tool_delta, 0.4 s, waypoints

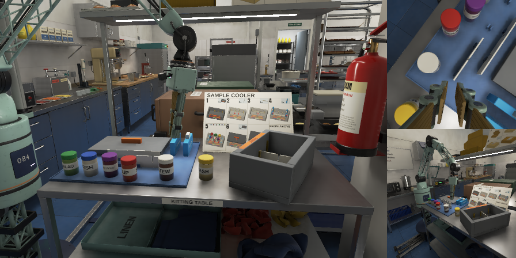R -78 278 927, -15 99 -6, -34 1 94, 18. Base. Camera 1302, 0 28 96, 100 2 0

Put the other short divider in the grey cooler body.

R574535537490499553500 B500500500
